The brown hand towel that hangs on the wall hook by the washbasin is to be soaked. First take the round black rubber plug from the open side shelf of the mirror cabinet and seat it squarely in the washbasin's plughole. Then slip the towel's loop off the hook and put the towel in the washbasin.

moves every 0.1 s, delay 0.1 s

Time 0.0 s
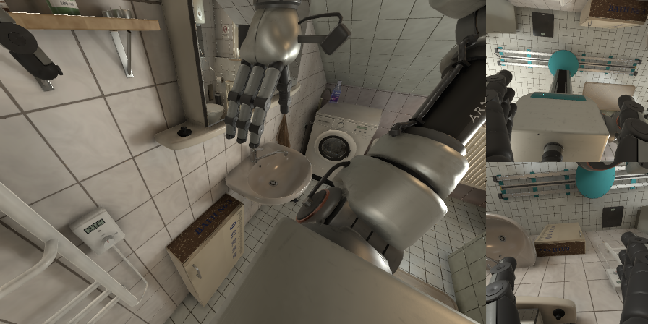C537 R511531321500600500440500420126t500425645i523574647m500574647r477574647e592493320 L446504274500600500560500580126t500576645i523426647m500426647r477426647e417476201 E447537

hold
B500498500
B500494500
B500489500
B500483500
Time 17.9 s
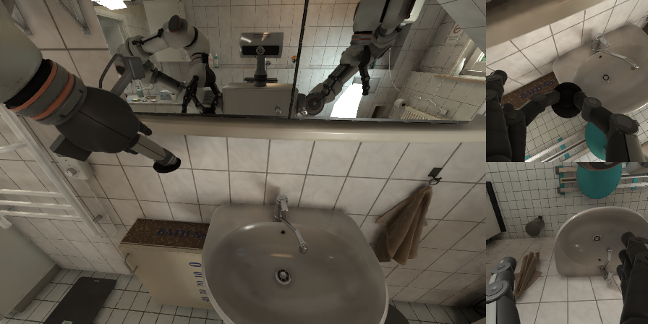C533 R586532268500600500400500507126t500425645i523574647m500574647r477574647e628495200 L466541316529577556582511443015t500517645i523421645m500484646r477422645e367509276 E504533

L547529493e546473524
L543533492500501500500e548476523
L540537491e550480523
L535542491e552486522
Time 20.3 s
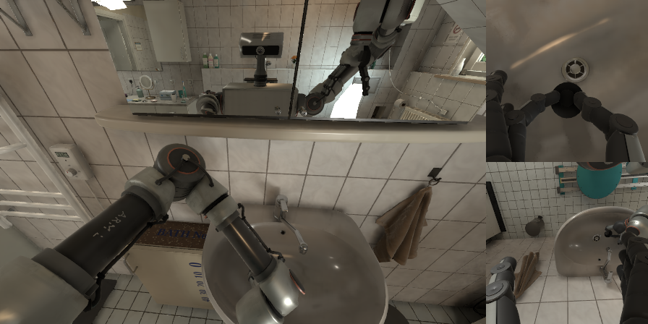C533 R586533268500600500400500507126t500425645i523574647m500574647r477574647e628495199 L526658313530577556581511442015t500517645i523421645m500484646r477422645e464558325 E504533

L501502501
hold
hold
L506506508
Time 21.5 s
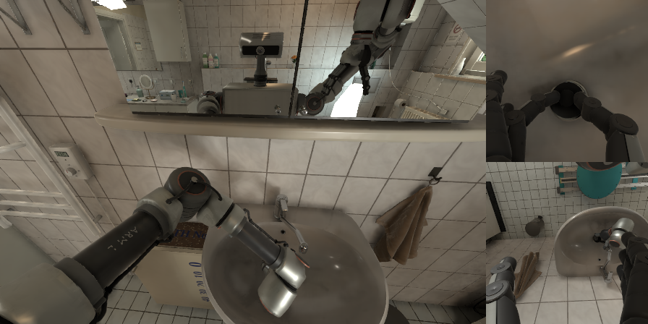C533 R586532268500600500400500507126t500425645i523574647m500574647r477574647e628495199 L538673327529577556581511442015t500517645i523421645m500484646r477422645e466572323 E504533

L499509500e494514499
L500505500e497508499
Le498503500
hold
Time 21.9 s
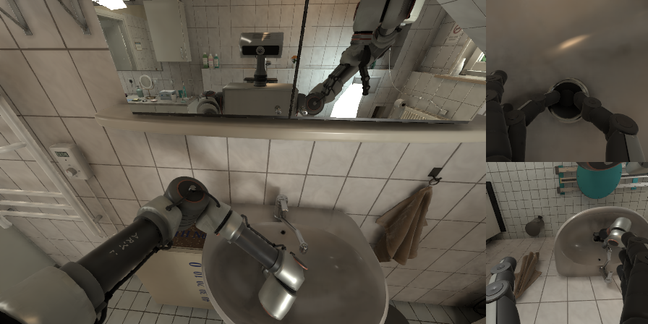C533 R586532268500600500400500507126t500425645i523574647m500574647r477574647e628495200 L539677327529577556581512442015t500517645i523421645m500484646r477422645e464578322 E504533

hold
Lt500491497m500515494
Lt500497499m500505498
Lt500501500m500499500r500499500
L499500500t500501500m500499500r500499500
Lt500502500m500499500r500501500
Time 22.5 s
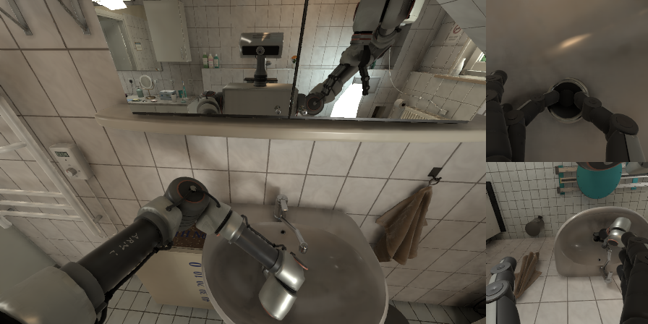C533 R586532268500600500400500507126t500425645i523574647m500574647r477574647e628495200 L539677327529577556580512442017t500518645i523421645m500483646r477421644e464578322 E504533

Lt500502500m500498500r500501500
Lt500506500i500496498m500494500r500496498
Lt500510500i500487492m500492500r500493496
Lt500508500i500483489m500494500r500486492
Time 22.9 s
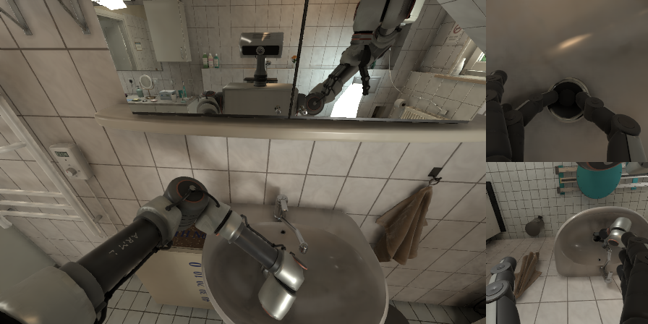C533 R586532268500600500400500507126t500425645i523574647m500574647r477574647e628495200 L538676327529577556581512442023t500521645i523420645m500480646r477421644e463578322 E504533

Lt500505500i500484489r500485491
Li500489492r500488492
Li500492494r500490493
Li500495496r500493494
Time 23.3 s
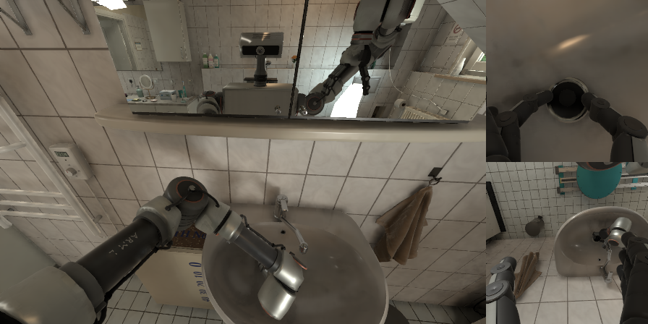C533 R586532268500600500400500507126t500425645i523574647m500574647r477574647e628495199 L538677327529577556581511442036t500528645i523403634m500474647r477405635e463578322 E504533

hold
Lr500498498
Li500499499
R501501500t500502500i500498500m500498500r500498500 L500498500r500498498
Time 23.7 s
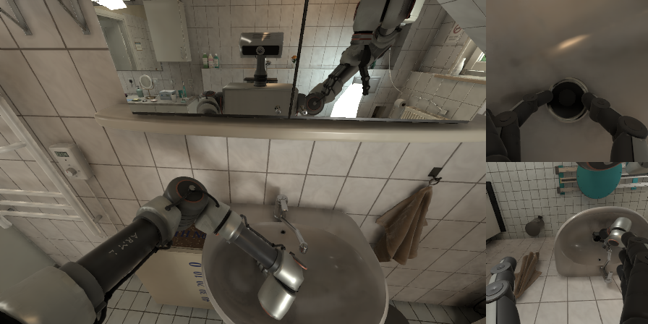C533 R586532268500600500400500507126t500425645i523574647m500574647r477574647e628495200 L538677327529577556581511442036t500528645i523398630m500474647r477401632e463578322 E504533

R509507504502500500500t500508500i500492500m500492500r500492500 L500490500r500496496
R518515508505501499500t500512500i500488500m500488500r500488500 L499481499
R528522511508502499500t500511500i500489500m500489500r500489500 L494476496r500496496
R535528514510502498500t500509499i500490499m500490499r500490499 L488473491
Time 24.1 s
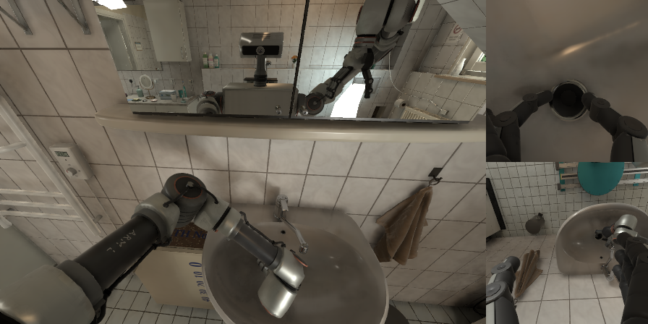C533 R590536270501600503400500508117t500431646i523566647m500566647r477566647e632498199 L538672327530577556581511442036t500528645i523398629m500474647r477401633e462575323 E504533

R538531516511501498500t500507499i500489499m500489499r500489499 L480469485
R538531517511501498500t500506500i500489500m500489500r500489500 L473466481
R538531517511502497500t500506500i500488500m500488500r500488500 L469464480
R539531516511503497500t500507500i500487500m500487500r500487500 L466464481r500496496e481470505
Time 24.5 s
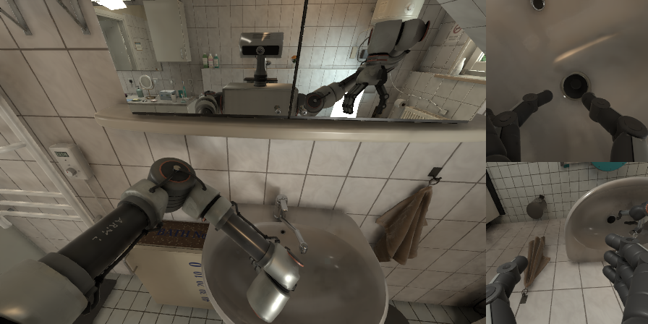C533 R606549278502598519400500510094t500441645i523553646m500553646r477553646e643516197 L529658320530577556581511442036t500528645i523398629m500474647r477402633e455565326 E504533

R539531517511502497500t500508500i500488500m500488500r500488500 L462467485
R538531518511502497500t500509500i500495500m500495500r500495500 L459470491
R537531520511503497500t500510500i500495500m500495500r500495500 L454475498
R536530522511503497500t500510500i500496500m500496500r500496500 L451481504r500496496e454475499
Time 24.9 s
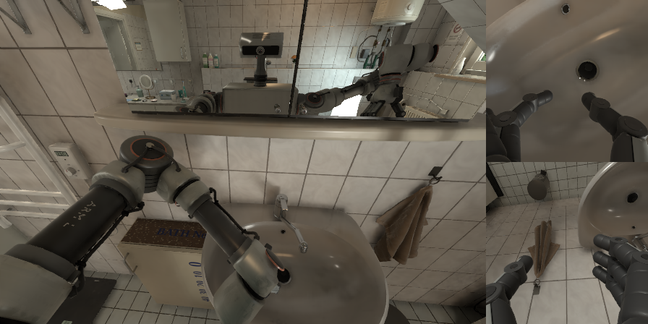C533 R623562286506594535401501513075t500448645i523540647m500540647r477540647e648533192 L513643314530577556580511442036t500528645i523398629m500474647r477402633e443552328 E504533

R534529525512502497500t500511500 L450487511e449477495
R534529528512502497500t500499500i500499500m500499500r500499500 L450491516e442477491
R532529531512502498500t500507499i500494499m500494499r500494499 L450493518e440478485
R530527534512503498500t500502499i500499500m500499500r500499500 L450494519r500496496e432488478
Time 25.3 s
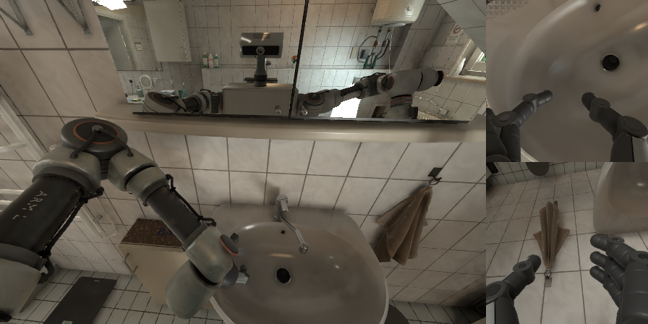C533 R638576298510586550401502516062t500457645i523537647m500537647r477537647e648539188 L491637318530577556580511442036t500528645i523398629m500474647r477402633e420542326 E504533

R528526537512503497500t500504499 L452495519e422502471
R525524539512502497500t500504499i500499500m500499500r500499500 L456496517e423512465
R523523541511502498500t500513498i500494499m500494499r500494499 L465497513e441513467
R522523542511503498500t500502500i500499500m500499500r500499500 L477498509r500496496e460511474
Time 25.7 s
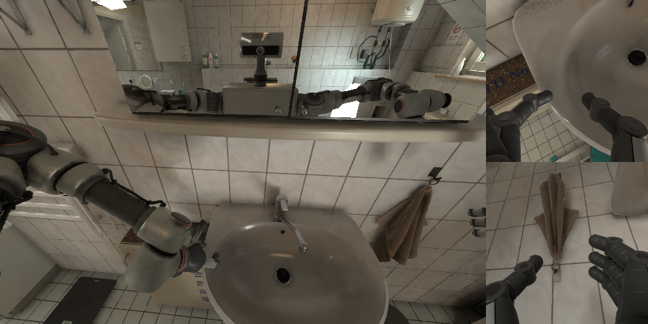C533 R651588314514575564402502519057t500460644i523535646m500535646r477535646e652543194 L470634326530577556580511442036t500528645i523398629m500474647r477402633e387541314 E504533

R522524543511503498500t500500501i500502501m500502501r500502501 L490499505e480507486
R522523544512502498500i500504501m500504501r500504501 L498499502
R521521542511502498500
R518520538510502498500 L500500500
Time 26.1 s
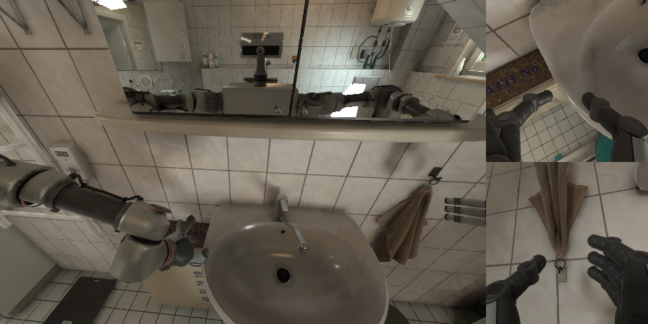C533 R660597334518564575403500523053t500464645i523535647m500535647r477535647e657550208 L464633328530577556581511442036t500528645i523398629m500474647r477403634e376544307 E504533

R513515530508502498500 Lr500496496
R510509520506502498500
R506504510
hold
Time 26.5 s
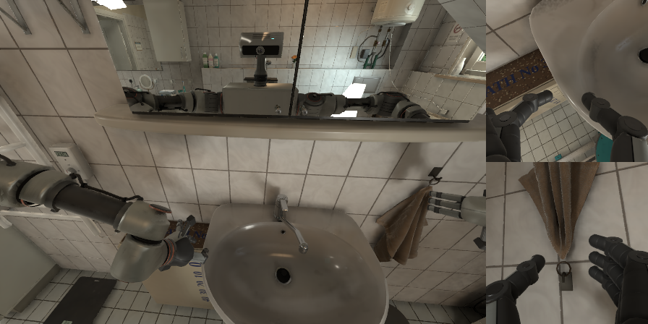C533 R666604347521554582403500525055t500463645i523535647m500535647r477535647e659555218 L464633328529577556581511442036t500528645i523398629m500474647r477403634e376544306 E504533

Lr500496497
hold
R501501501t500503500i500497500m500497500r500497500
R505505509i500498500m500498500r500498500 Lr500496496
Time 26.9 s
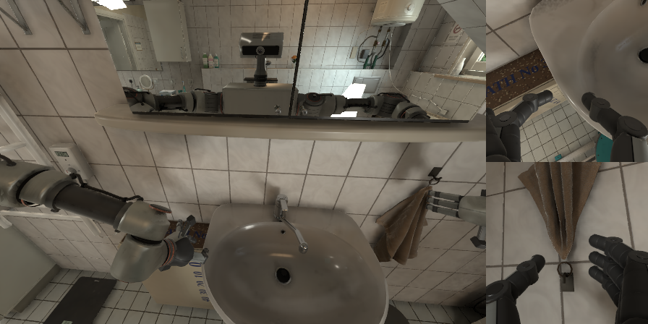C533 R666604348521553582403500525055t500463645i523535647m500535647r477535647e659555219 L464633328530577556581511442036t500528645i523398629m500474647r477402633e376544307 E504533

R509509518t500512498i500494499m500494499r500494499
R511512525t500503500i500497500m500497500r500497500 Lr500496497
R513514528t500509498i500494499m500494499r500494499
R510512523501500500500t500498500i500499500m500499500r500499500
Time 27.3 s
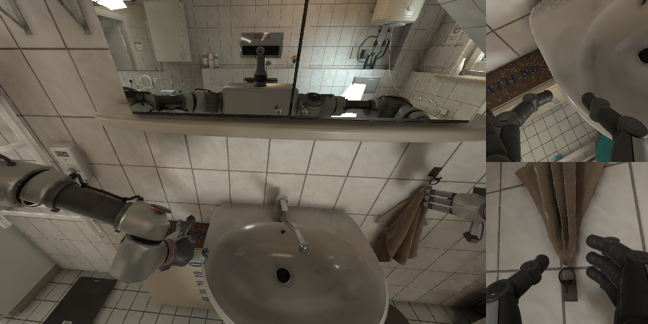C533 R669608355521553582403500525044t500469644i523531646m500531646r477531646e659559226 L464633328529577556581511442036t500528645i523398629m500474647r477401632e376544307 E504533

R507508516t500502500i500498500m500498500r500498500
R504506512t500503501i500496500m500496500r500496500
R503505509t500503501
R502504506t500504500i500496500m500496500r500496500
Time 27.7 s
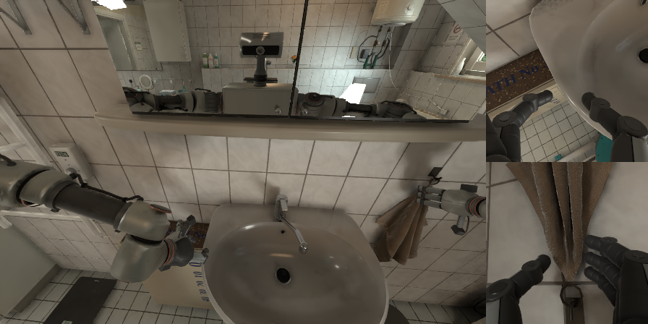C533 R673612363521553582403500525040t500471644i523529646m500529646r477529646e658563234 L464633328529577556581511442036t500528645i523398629m500474647r477397629e376544307 E504533

Rt500504500i500496500m500496500r500496500
R499500501t500505500i500496500m500496500r500496500
Ri500496500m500496500r500496500
R500500501t500504500i500496500m500496500r500496500
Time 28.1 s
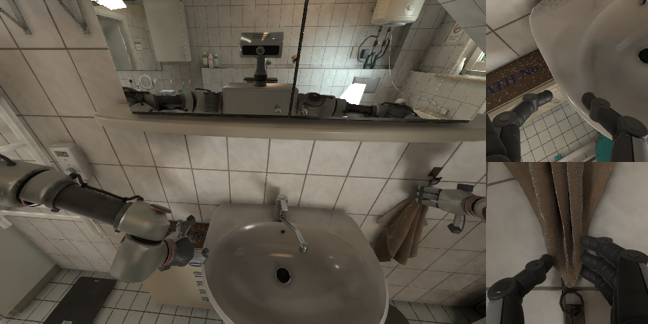C533 R673613365521553582403500525031t500475645i523524646m500524646r477524646e658564236 L464633328529577556581511442036t500528645i523398629m500474647r477397629e376544307 E504533

Rt500504500i500496500m500496500r500496500
R500500501t500504500i500496500m500496500r500496500
Rt500504500i500496500m500496500r500496500
Rt500504500i500496500m500496500r500496500
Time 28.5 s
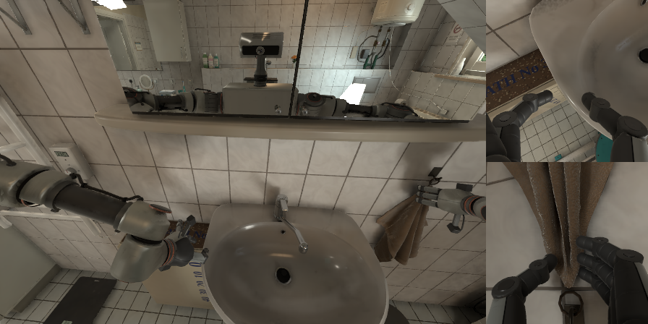C533 R673613365521553582403500525022t500479645i523519646m500520646r477519646e658564236 L464633328529577556581511442036t500528645i523398629m500474647r477397629e376544307 E504533

R500500501t500504500i500496500m500496500r500496500
Rt500504500i500496500m500496500r500496500
R501500501t500504500i500496500m500496500r500496500
Rt500504500i500496500m500496500r500496500
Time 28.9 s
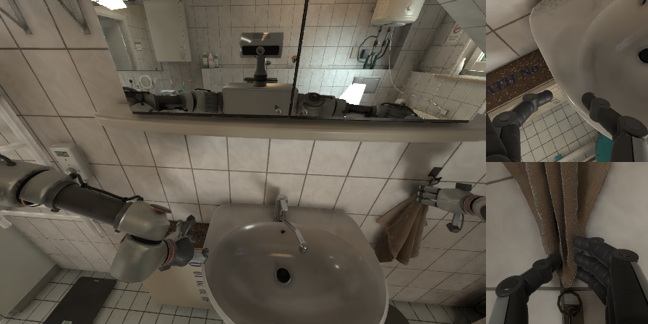C533 R673613366521553582403500525014t500484645i523515646m500515646r477515646e658564237 L464633328529577556581511442036t500528645i523398629m500474647r477397629e376544307 E504533

Rt500504500i500496500m500495500r500496500
Rt500504500i500496500m500495500r500496500
Rt500505500i500496500m500495500r500496500
Rt500505500i500496500m500494499r500495500
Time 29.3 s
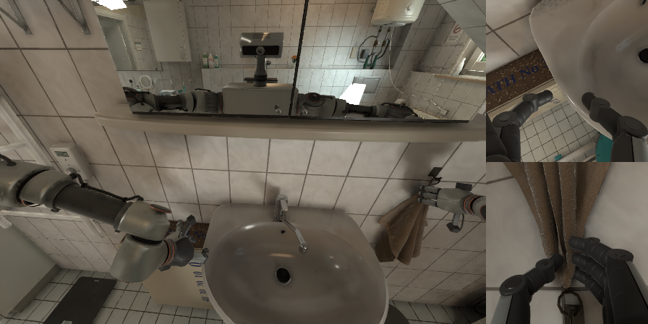C533 R673613366521553582403500525008t500487645i523511646m500512647r477511646e658564237 L464633328529577556581511442036t500528645i523398629m500474647r477397629e376544307 E504533

R500500500t500506500i500496500m500493499r500495500
Rt500504499i500495500m500492499r500495500
Rt500502499i500495500m500497499r500494500
Ri500495500r500493499
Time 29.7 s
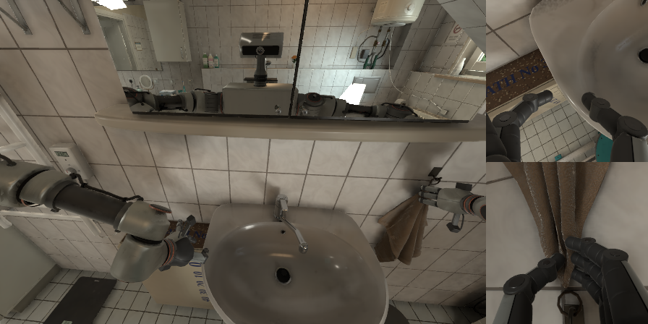C533 R673613366521553582403500525005t500488646i523507647m500511648r477508647e658564237 L464633328530577556581511442036t500528645i523398629m500474647r477397629e376544307 E504533

Ri500495500r500493499
R500498499t500512495i500497498m500491497r500495497
R500491496t500522489i500493495m500486494r500491494
R500485493t500530483i500489493m500481492r500486492
